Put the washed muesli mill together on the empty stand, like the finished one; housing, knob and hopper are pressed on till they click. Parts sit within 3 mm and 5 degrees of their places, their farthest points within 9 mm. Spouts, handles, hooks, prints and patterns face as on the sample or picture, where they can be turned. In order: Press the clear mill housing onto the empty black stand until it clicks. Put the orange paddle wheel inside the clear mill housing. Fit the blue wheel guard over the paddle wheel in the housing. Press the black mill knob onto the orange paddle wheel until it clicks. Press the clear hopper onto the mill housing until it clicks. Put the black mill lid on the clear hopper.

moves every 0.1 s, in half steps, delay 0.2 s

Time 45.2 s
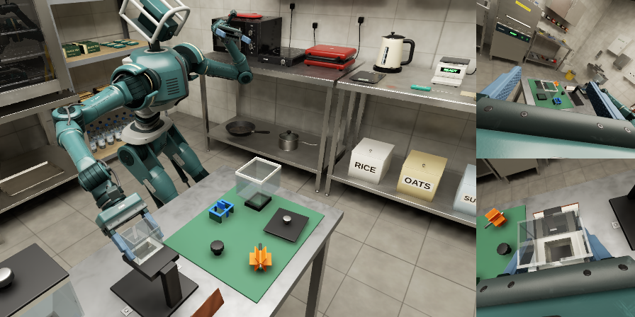C531 R441650389561564454440500420075e364604475 L496567599539508408413470461110e504626677

hold
hold
R501498503
hold
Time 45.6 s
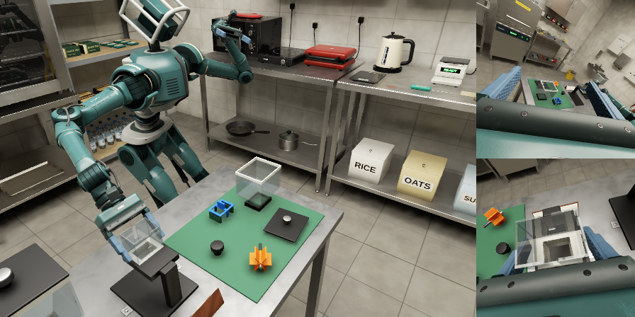C531 R440650389561565455440500420088e365604475 L496567599539508408413470461110e504626677

hold
hold
R491490507
R478478517
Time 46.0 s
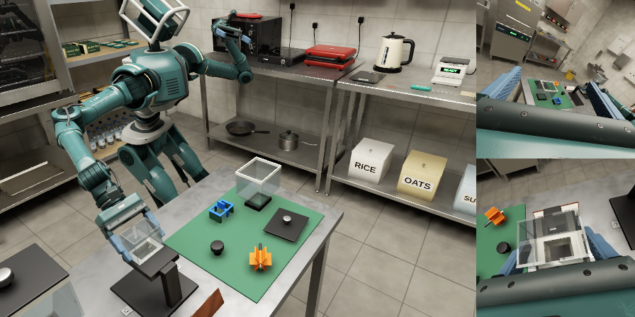C531 R440650389561565455441500420088e365604475 L496567599539508408413470461110e504626677

R466466525
R459454531e450524527
R458442532503502499500e454526528
R468436536503506497460e462516523
